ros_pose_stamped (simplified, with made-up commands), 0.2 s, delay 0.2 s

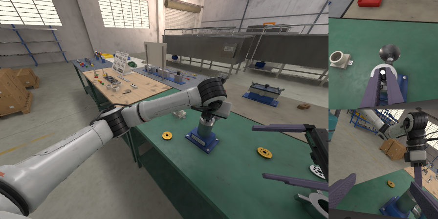R 441 -185 204, 0 97 -25, 91 11 40, 128. L 610 -36 171, 65 -13 -75, -19 -98 0, 13. Camera 154 29 491, 78 27 -57, 32 -95 0
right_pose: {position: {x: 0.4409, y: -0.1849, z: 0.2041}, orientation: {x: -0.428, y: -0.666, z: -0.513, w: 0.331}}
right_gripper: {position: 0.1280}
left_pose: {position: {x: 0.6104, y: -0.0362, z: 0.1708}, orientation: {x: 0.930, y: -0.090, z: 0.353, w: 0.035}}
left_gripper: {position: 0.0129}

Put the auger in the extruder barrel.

right_pose: {position: {x: 0.4408, y: -0.1849, z: 0.2041}, orientation: {x: -0.428, y: -0.667, z: -0.513, w: 0.332}}
right_gripper: {position: 0.0880}
left_pose: {position: {x: 0.6104, y: -0.0362, z: 0.1698}, orientation: {x: 0.930, y: -0.090, z: 0.353, w: 0.035}}
left_gripper: {position: 0.0324}
